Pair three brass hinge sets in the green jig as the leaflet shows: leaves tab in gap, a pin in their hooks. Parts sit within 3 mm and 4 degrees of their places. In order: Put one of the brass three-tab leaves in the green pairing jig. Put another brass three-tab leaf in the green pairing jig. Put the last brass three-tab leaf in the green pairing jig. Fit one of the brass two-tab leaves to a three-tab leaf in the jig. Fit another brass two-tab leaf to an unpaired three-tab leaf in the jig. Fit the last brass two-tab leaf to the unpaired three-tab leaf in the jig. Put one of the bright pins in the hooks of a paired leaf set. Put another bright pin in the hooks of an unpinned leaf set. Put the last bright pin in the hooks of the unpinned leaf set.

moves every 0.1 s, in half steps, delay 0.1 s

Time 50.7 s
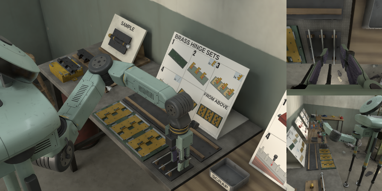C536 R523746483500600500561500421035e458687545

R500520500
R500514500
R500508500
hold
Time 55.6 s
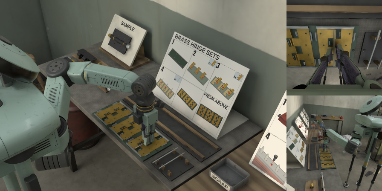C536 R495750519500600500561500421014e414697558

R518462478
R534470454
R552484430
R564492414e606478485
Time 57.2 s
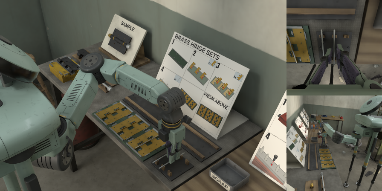C536 R518745490500600500560500420014e450688549

R500508500
R500518500
R500520500
R500514500
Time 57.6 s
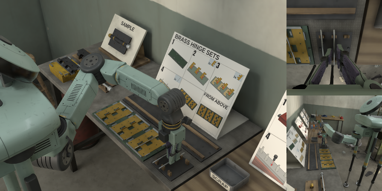C536 R518748490500600500560500420014e450689550

hold
R500502500
hold
hold
R500500500500500500486
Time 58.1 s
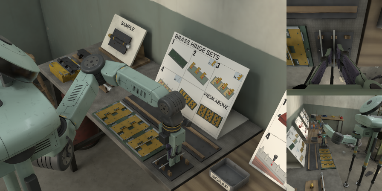C536 R518749490500600500560500420014e450689550

hold
hold
hold
hold
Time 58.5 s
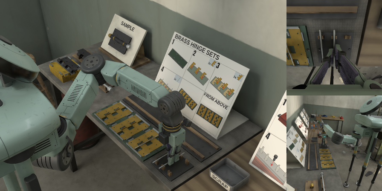C536 R518749490500600500560500420004e450689550

hold
R500490500
R500474500
R491466511
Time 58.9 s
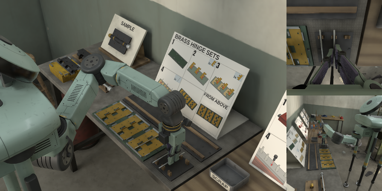C536 R518747490500600500560500420003e450688550

R476472532
R460484554
R445494573e413518530
R437498584
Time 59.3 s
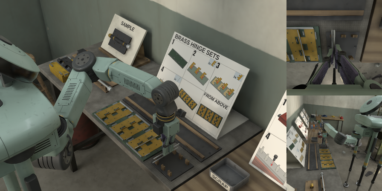C536 R510743500500600500560500420003e438689553

R435500589
R434500587
R432500587
R434500587
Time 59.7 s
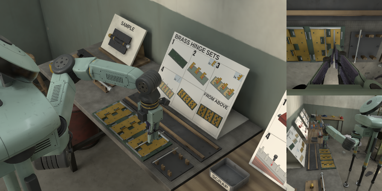C536 R497742517501600500560499420003e416693557

R435500589
R436502586e406508486
R439500581e412490478
R447502572e427492478
